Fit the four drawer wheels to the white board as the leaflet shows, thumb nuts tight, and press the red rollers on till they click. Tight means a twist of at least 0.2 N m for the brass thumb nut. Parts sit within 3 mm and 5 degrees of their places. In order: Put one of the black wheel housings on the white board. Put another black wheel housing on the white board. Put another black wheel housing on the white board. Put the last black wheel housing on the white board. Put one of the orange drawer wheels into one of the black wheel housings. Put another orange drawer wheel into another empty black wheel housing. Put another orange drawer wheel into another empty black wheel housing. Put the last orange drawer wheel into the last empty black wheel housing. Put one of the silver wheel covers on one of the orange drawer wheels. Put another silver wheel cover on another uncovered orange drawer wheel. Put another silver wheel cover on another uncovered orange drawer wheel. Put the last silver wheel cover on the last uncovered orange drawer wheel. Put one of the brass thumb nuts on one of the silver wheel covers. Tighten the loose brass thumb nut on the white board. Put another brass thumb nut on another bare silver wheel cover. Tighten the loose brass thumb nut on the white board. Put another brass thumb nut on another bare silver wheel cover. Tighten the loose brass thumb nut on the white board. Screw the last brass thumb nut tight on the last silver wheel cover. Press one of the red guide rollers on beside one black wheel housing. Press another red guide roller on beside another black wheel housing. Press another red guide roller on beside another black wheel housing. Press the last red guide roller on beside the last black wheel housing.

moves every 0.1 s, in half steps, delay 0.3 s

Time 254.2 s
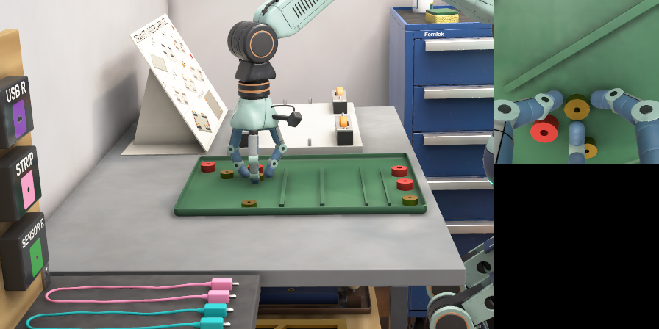C517 R501618626500600500410500457034t500475647i522513647m478513647e570515660

Rt500505500
Rt500501499i499499499m501499499
Rt500504498i494496497m506497497
Rt500508496i489493494m511494494
Rt500511495i486492493m513492493
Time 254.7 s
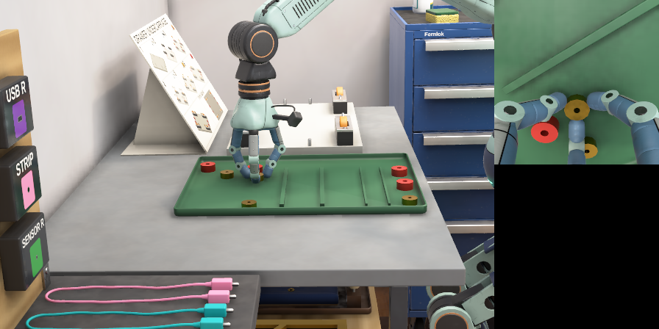C517 R501618626500600500410500457025t500480647i518511647m482510647e570515660

Rm512493494
Rt500510496i488493494
Rt500506498i493495497m508496497
hold
R500498500
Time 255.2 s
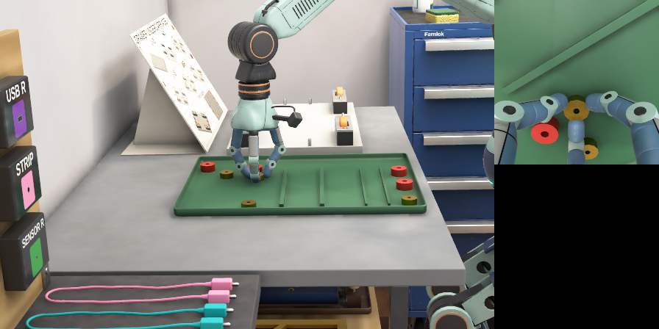C517 R501618626500600500410500457022t500481646i516510646m484509645e570516660

R500490500i492494496
R500476502
R500462518500492500500
R498452538500482500500
R497448569500468500500
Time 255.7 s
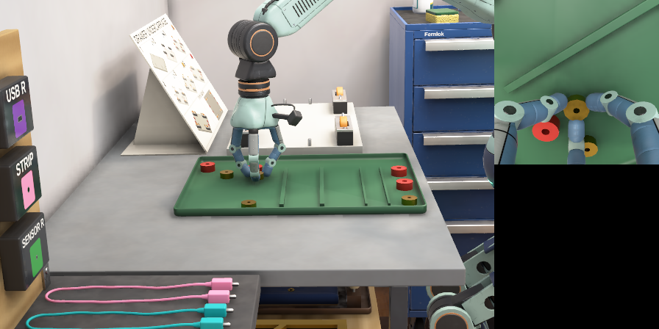C517 R501617626500600500410500457023t500480646i517510646m484509646e571515660

R498448595500456500500
R498450615500446500500t500508497i491494496
R497454627502440500500t500509496i490493495m510495495
R497470629502440500500t500510496i489492494m511494495
R496486631502440500500i488492494m512494494
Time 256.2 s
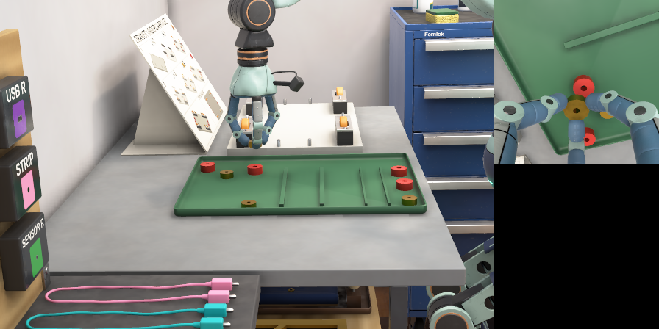C517 R500604643499600500425499434022t500480646i517510646m484509646e574506668

R496496633502440500500
R496498631502440500500
R498500631502438500500
R498500631502438500500
R496500631502438500500
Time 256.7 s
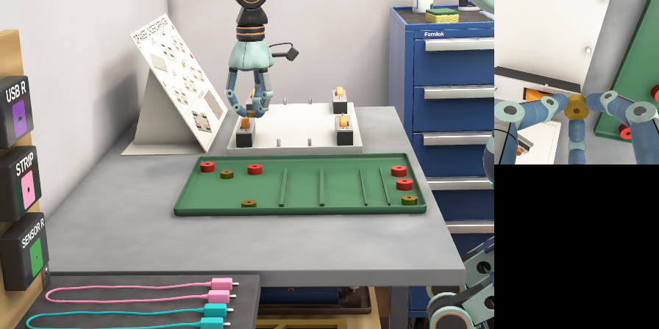C517 R500598678499600499472499404022t500481646i517510646m484509646e578498684

R496502629504440500500
R498502631504438500500
R497500629502440500500
R497500627502440500500
R497500621502442502500
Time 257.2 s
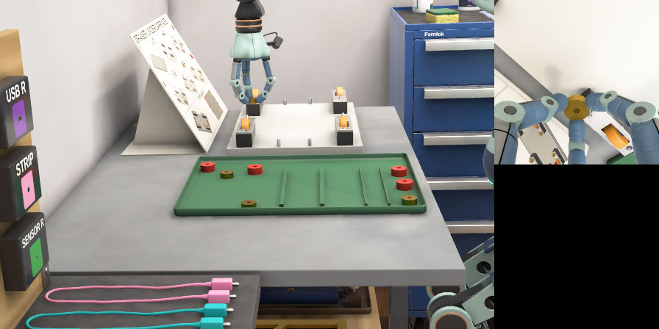C517 R499599714500600499528499404022t500481646i517510646m484509646e577500699

R499500601502450502500
R498500575502462500500
R498500542502478500500
R498500518500490500500
R501498506
